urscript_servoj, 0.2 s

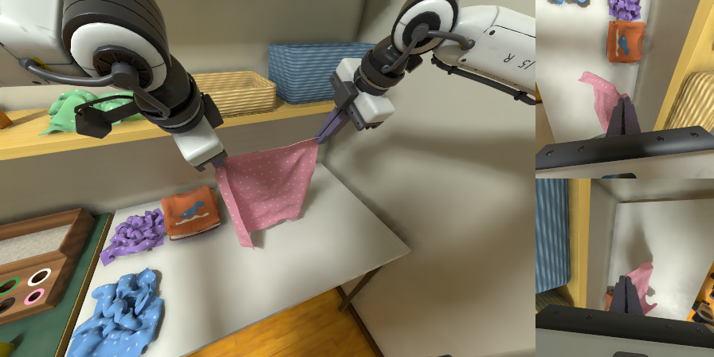R joints 114 57 -90 107 -89 81 131, 535 -239 1161, 49 14 -86, -85 -14 -50, 2. L joints 119 25 -93 110 -95 80 -162, 493 24 1158, 55 -12 -83, 80 38 47, 3. Torso joints 398. Base. Head -12 40. Camera 153 -18 1377, 75 -16 -64, -21 -98 0
servoj([1.9942, 0.9971, -1.5711, 1.8645, -1.5475, 1.4074, 2.2886]) # right
rq_move(251) # right
servoj([2.0734, 0.4336, -1.6176, 1.9177, -1.6599, 1.3948, -2.8306]) # left
rq_move(250) # left
set_torso([0.398])
set_base([0.000, 0.000, 0.0000])
set_head([-0.2082, 0.6996])

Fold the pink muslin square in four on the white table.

servoj([1.9875, 0.9716, -1.5754, 1.8447, -1.5670, 1.4034, 2.2182]) # right
servoj([2.0660, 0.4784, -1.5984, 1.9849, -1.6622, 1.3682, -2.8316]) # left
rq_move(245) # left
